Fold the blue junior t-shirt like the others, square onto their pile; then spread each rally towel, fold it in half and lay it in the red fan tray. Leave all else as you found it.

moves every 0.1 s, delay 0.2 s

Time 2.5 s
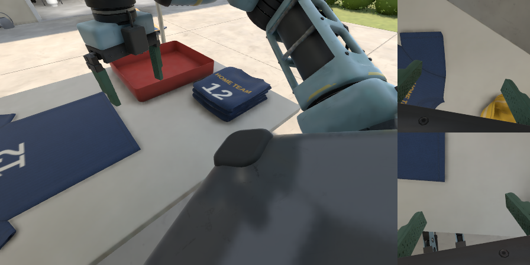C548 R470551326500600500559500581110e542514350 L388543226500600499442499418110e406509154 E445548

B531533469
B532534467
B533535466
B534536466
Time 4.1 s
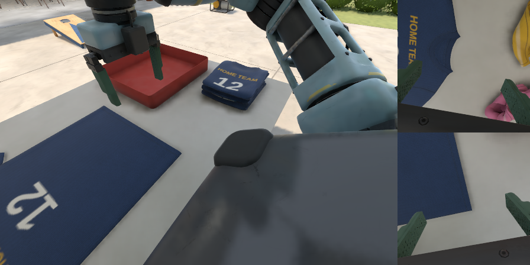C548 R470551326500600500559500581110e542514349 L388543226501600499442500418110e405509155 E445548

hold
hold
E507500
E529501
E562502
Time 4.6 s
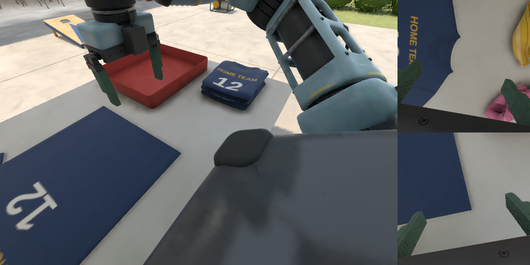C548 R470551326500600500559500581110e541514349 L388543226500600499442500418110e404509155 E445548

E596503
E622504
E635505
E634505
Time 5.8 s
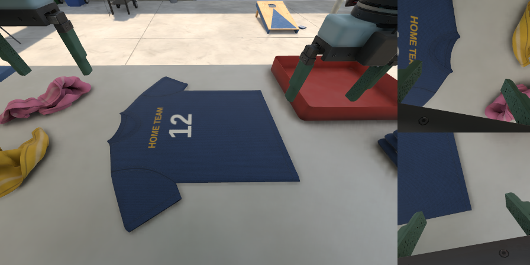C550 R562551312500600500600500499110e622513267 L433543322500600499400500500110e384508267 E500550

hold
R500500501500499500500 L501500501500501500500
R499500503500497500500 L501500502500503500500
R499500504500495500500 L502500503500505500500
R498500506500493500495 L503501504500506500495
R498501508500491500500 L504501506500509500500
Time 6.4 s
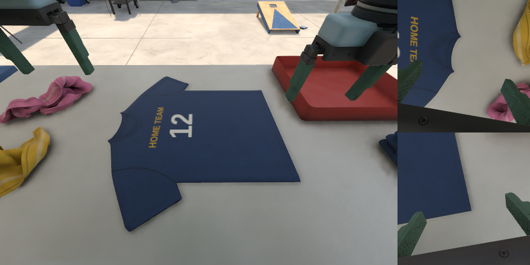C550 R562551313500600500600500501110e622513267 L434543323500600499400500504110e385508268 E500550

R497502510500489500496 L504502508500512500495
R497503512500486500500 L505504509500514500500
R497503514500485500495 L506506510500515500496
R497505514500484500500 L507507511500515500500
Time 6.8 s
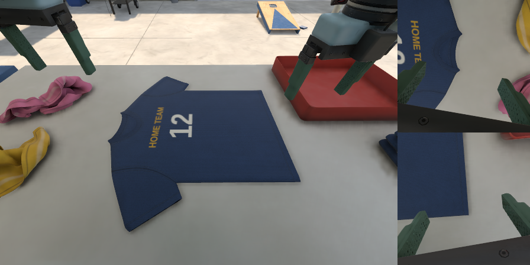C550 R561551317500600500599500516101e620514269 L436543325500600499402500519100e387509270 E500550

R496506515500483500496 L507508511501516500496
R497506516500483500500 L506509511501516500500e507502507
R497507515501483500496e492501507 L506510512500517500496e507502506
R497508515501484500500 L506512512500516500500
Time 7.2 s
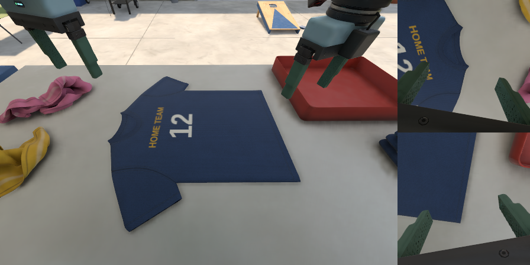C550 R560553322500600499593501537092e617516273 L438546329500600499408500538092e390511274 E500550

R497509516500484500496 L506514512500516500496
R497511516500483500500 L506514512500516500500
R498511516500483500496 L506515512500517500496
R498512516501484500500 L505516512501517500500
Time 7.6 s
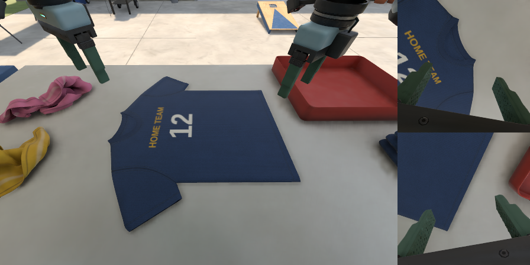C550 R559557330500600499579501561084e613517276 L441552335500600499422500562084e393512277 E500550

R498512516501484500496 L505517512501516500496
R498513516500483500500 L505518513500516500500
R498514516500483500496 L506518513500516500495
R498515516500484500500e491505507 L506519513500516500500e508507506
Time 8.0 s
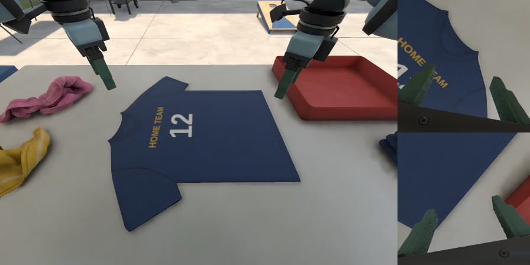C550 R558562337500600500561500579076e610521280 L443559340500600500440500580076e396516281 E500550

R499515516501484500496e492505506 L505519513501516500496
R499515516501483500500e491506507 L505521513501516500500
R499517517500483500496 L505521513500516500497
R500518517500484500500 L506522513500516500500
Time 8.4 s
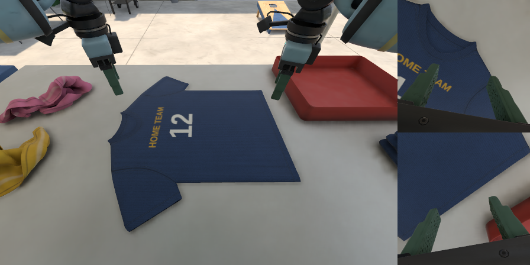C550 R558569343500600500539500592068e606523283 L446567346500600500461500592067e400520284 E500550

R500520516500485500500 L505522512501516500500
R500522514501486500500 L504524511501514500500
R499524513501487500497 L503525510500512500496
R500522511500490500500 L503522509500510500500
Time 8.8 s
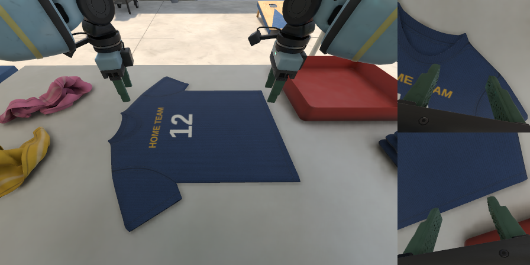C550 R557577351500600499517501599064e601528287 L448577351500600500484500599064e404525288 E500550

R500519508500493500500 L503517507500508500500
R500514505501495500500 L501512505501505500500
R500509504501497500500 L501509503501503500500
R500504502500498500500 L501504501500502500500
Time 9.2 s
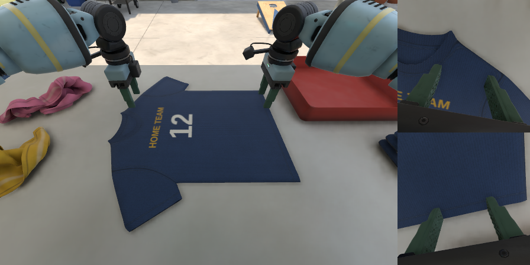C550 R557586355500600499503501600061e598533289 L449586355500600499498501600060e408531290 E500550

hold
L500500500
hold
L500501500
R500502501 L500503500
R501505503 L500505500
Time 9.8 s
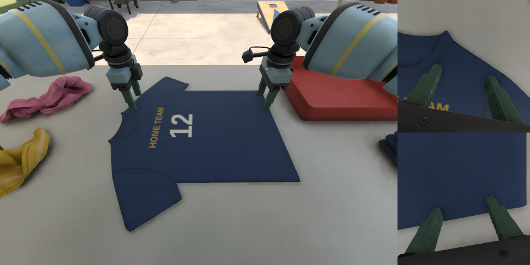C550 R557588355500600500500500600061e597534289 L449588355500600500500500600060e408532290 E500550

R501507504 L500506500
R501507503 L500506500
R500506502 L500506500
R500506501 L500506500
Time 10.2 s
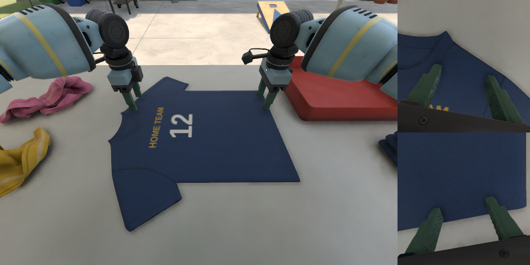C550 R558590356500600500500500600061e596535290 L449590355500600500500500600060e408533291 E500550

R500505500 L500505500
R500504500 L500504500
R500504500500500500497 L500504500
R500504500 L500504500
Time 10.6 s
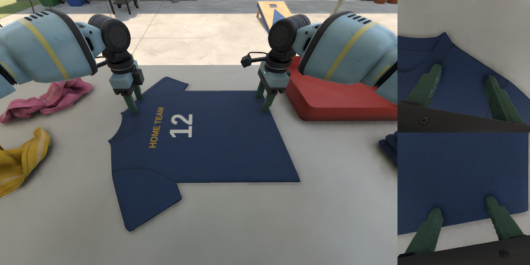C550 R558592357500600500500500600061e596537290 L449592355500600500500500600060e408534291 E500550

R500504500 L500504500
R500504500500500500496 L500504500
R500504500500500500509
hold
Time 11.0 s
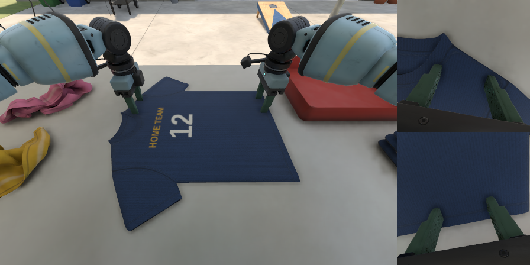C550 R558593357500600500500500600061e596537290 L449593355500600500500500600060e408535291 E500550

hold
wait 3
R500504500500500500493 L500504500500500500492
hold
hold
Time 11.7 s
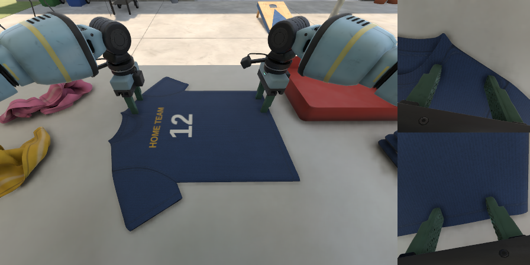C550 R558593357500600500500500600059e596537290 L449593355500600500500500600060e408535291 E500550

hold
R501504500500500500494 L500504501500500500494
hold
hold
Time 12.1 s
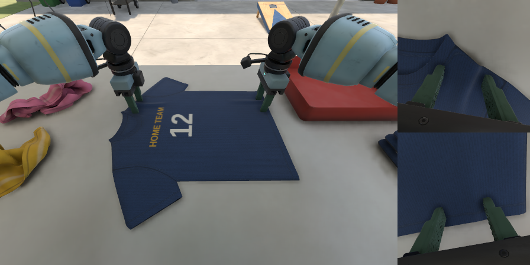C550 R558593357500600500500500600047e596537290 L449593355500600499500501600047e408535291 E500550

hold
R500504501500500499493 L500504501501500500494
hold
hold
hold
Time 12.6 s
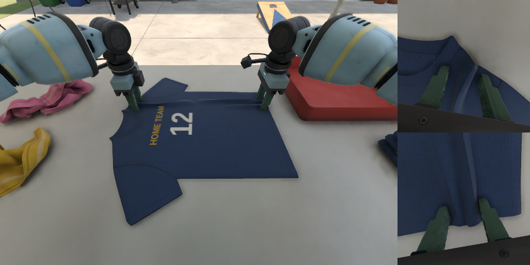C550 R558593357500600500500500600040e596537290 L449593355500600500500500600041e408535291 E500550

R500504500499500500494 L499503501500500500494
hold
R501504501500500500500 L500504501
hold
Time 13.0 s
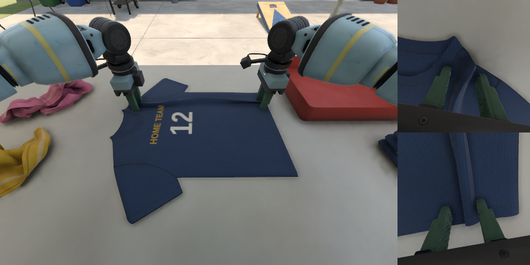C550 R558593357500600500500500600035e596537290 L449593355500600500500500600036e408535291 E500550

R500504500500500500494 L500504501500500501494
hold
L499504501500500500500
hold
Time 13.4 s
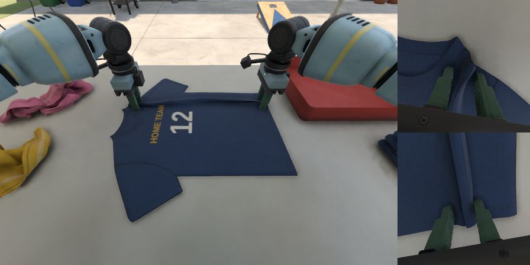C550 R558593357500600500500500600028e596537290 L449593355500600500500500600030e408535291 E500550

R501504500500500500494 L500504500500500500493
hold
hold
hold
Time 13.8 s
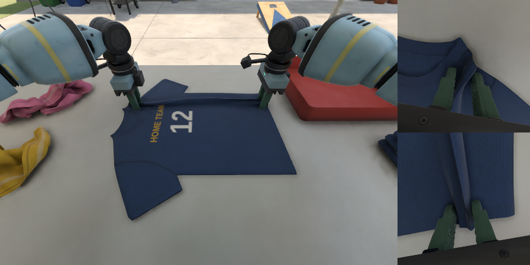C550 R558593357500600500500500600023e596537290 L449593355500600500500500600023e408535291 E500550

R500504501499500500494 L500504501500500500494
hold
hold
hold
R501505500500500499493 L500504500500500500494
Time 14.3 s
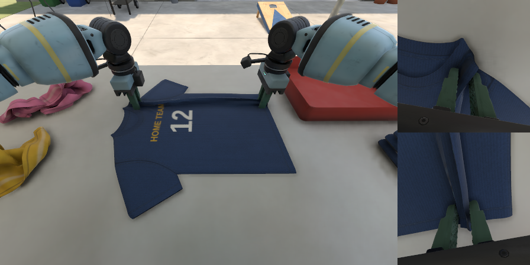C550 R558593357499600500500500600017e596537290 L449593355500600500500500600017e408535291 E500550

hold
R501504500 L499504501
hold
R500504500500500500497 L499504500500500500497
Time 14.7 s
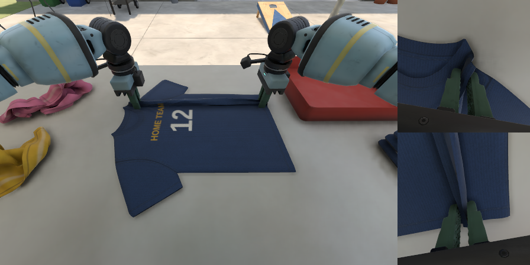C550 R558593357500600500500500600011e596537290 L449593355500600500500500600011e408535291 E500550

R500504500500500500497 L500504500500500500497
hold
hold
hold
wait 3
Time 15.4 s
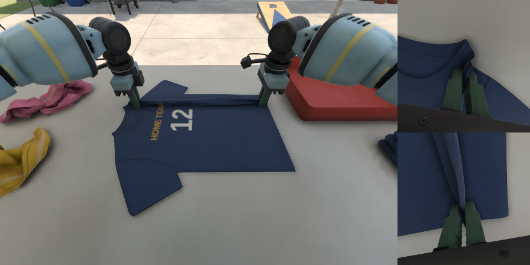C550 R558593357500600501500499600007e596537290 L449593355500600500500500600007e408535291 E500550

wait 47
R501505500
hold
hold
R500501500 L499500501
R500497500 L499496501
R500490500499500500500 L500488501499500501495
R500482499499500500495 L500481500500499501500
R500477499502500500500 L501476500502499500500
R500475501504500500500 L500475501504500500500
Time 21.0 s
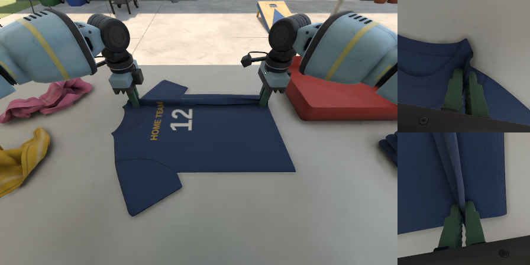C550 R558591357500600500500500600006e596536290 L449591355500600500500500600004e408534291 E500550

R501474502505500500500 L500474502505500500500
R501474502506500499500 L499474502506500500500
R500474502507500500500 L499474502507500500500
R500474501507500500500e507485495 L500474503507500500500e495485495
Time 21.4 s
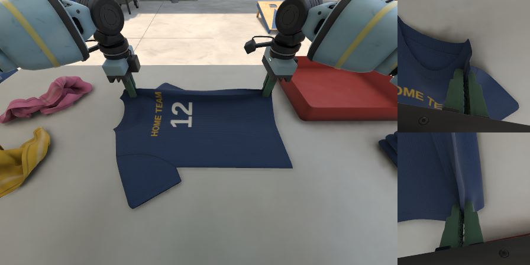C550 R558580357500600504500496600004e598532289 L449580356500600505499495600004e407529290 E500550

R500474502507500500500 L501473503506500500500e497485495
R500474502507500500500 L500474502506500500500e496487495
R500476502506500500500 L500476502506500500500e496489495
R500477502506500500500 L500477502506500500500
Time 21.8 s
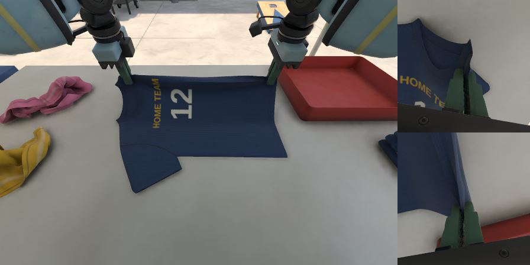C550 R558569358500599515500485599004e600526287 L449568357500599515500485599004e405524288 E500550

R500485501504500500500 L500485501504500500500
R500489501503500500500 L500490501503500500500
R500496501 L500496501
L500498501
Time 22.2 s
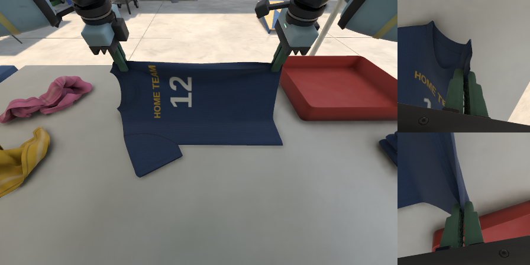C550 R558559358500597522500478597004e602522285 L449559358500597522500478597004e403519286 E500550

R500500500
hold
hold
hold
hold
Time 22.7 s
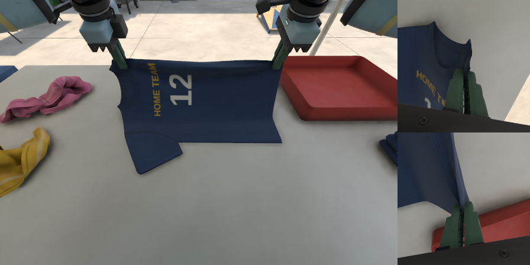C550 R558558359500597523500477597004e602522285 L449558358500597523500477597004e403519286 E500550

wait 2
R500496501502500500500 L500496501502500500500
R500491502503500500500 L500491502503500500500
R500483503505500500500 L500484503505500500500
R500477505507500500500 L500478504507500500500
R500471507509500501500 L500472507509500500500
R500468509510500501500e501485495 L500467509510501500500e500485494
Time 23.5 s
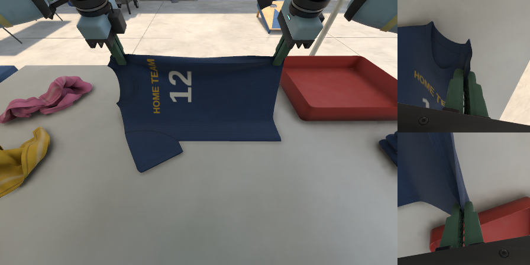C550 R558556359500597526500474597004e602520284 L449555359500596526500474596004e403518285 E500550

R501465510511500500500 L500466510511501500500
R500465511512500500500 L500465511511500500500
R500466512512500500500 L499466512511500500500
R500466513511500500500 L500466513512500500500
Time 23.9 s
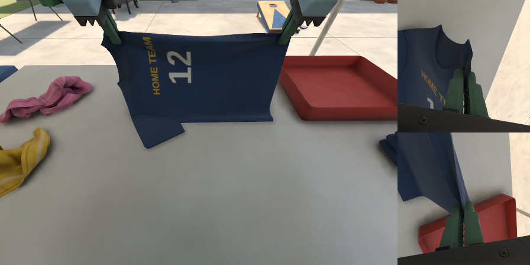C550 R558541363500591540500460591004e602515282 L449541362500591541500459591004e403512283 E500550

R499466513511500500500 L500466513512500500500
R499466514512500500500 L500466514512500500500
R500467515513500500500e496488497 L500467516512500500500e506488497
R501467517513500500500e495488497 L500467517512500500500
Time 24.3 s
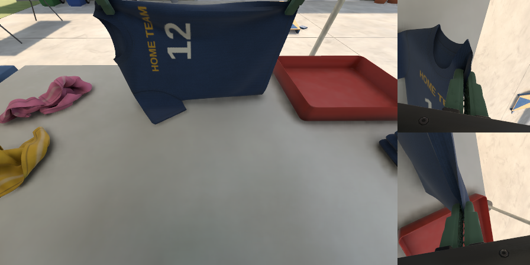C550 R558526368500584555500445584004e601510281 L449526368500583555500445583004e404508282 E500550

R500467518512500500500 L500467518512500500500
R499469518512500501500 L500468518512500500500
R500473517511501500500 L500472518511500500500
R500477515509500500500 L500477515510500500500
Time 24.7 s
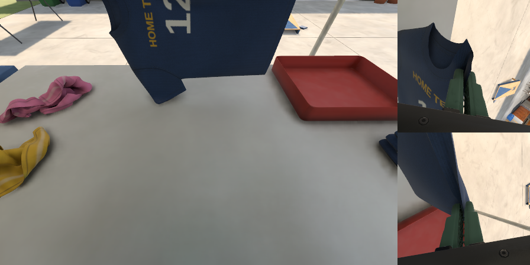C550 R558512376500572569500431572004e598506281 L449512375500573569500431573004e408503281 E500550

R500483511507500500500 L500483511507499500500
R500489507505500500500 L500489507504500500500
R500495503 L500495503502500500500
hold
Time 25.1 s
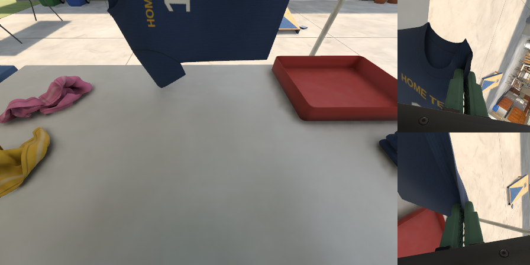C550 R558502382500563578500422563004e594504281 L449502382500563578500422563004e411502282 E500550

hold
R500500500 L500500500
hold
hold
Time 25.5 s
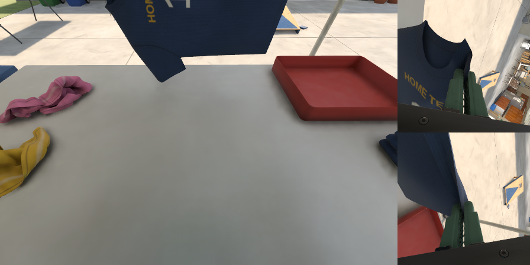C550 R558501383500561579500421561004e594503281 L449501383500562579500421562004e412501282 E500550

hold
hold
hold
hold
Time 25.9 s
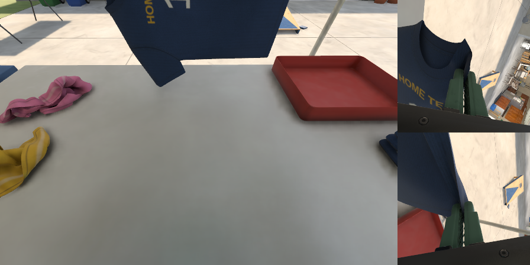C550 R558501383500561579500421561004e594503281 L449501383500562579500421562004e412501282 E500550

hold
hold
hold
hold
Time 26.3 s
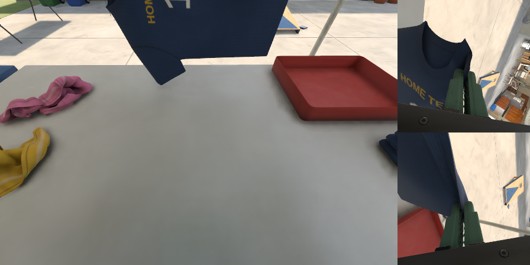C550 R558501383500561579500421561004e594503281 L449501383500562579500421562004e412501282 E500550

hold
hold
hold
hold
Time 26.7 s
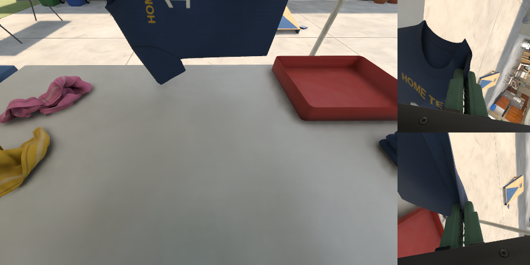C550 R558501383500561579500421561004e594503281 L449501383500562579500421562004e412501282 E500550

hold
hold
hold
hold
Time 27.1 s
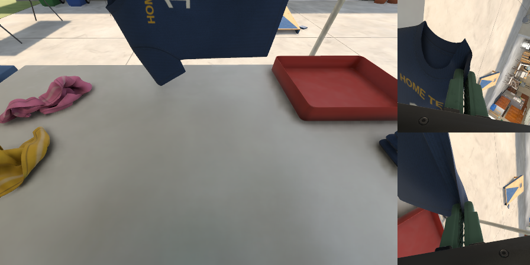C550 R558501383500561579500421561004e594503281 L449501383500562579500421562004e412501282 E500550

hold
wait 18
R500501497 L500501497
R500503494499500500500 L500503494
R501506490 L500506490499500500500
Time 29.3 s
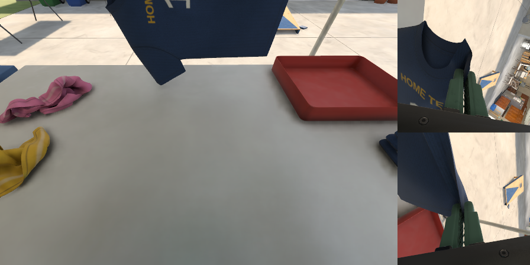C550 R558501383500561579500421561004e594503281 L449501383500562579500421562004e412501282 E500550

R501510486498500500500 L500510486498500500500e488507499
R501513481497500500500 L500513481497500500500
R500516477497500500500e519502492 L500516477497500500500
R500518474496500500500e520502490 L499518475496500500500
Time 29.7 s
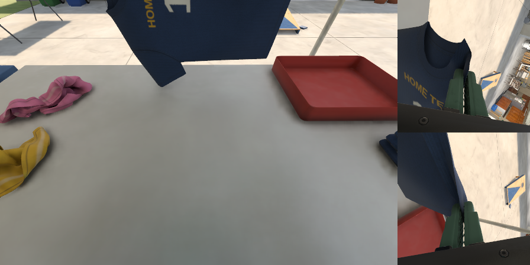C550 R558503379500562578500422562004e598505280 L450503379500562578500422562004e408503281 E500550

R500519474496500500500 L500520474495500500500
R501520475496500500500 L500521475495500500500
R501521475496500500500 L500521475496500500500
R500521475495500500500 L500521475496500500500
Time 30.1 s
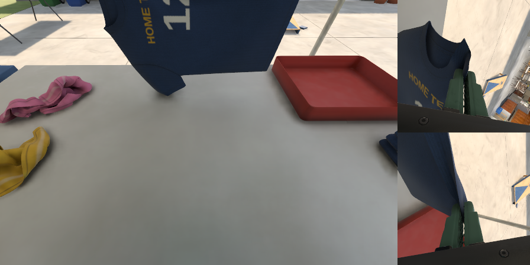C550 R558509369500566575500425566004e606506276 L449510369500566575500425566004e399506278 E500550

R500521476495500500500 L500521475495500500500
R500521476495500500500 L500521476495500500500
R501522476496500500500 L500522477496500500500
R501522476496500500500e513504491 L500522477496500500500
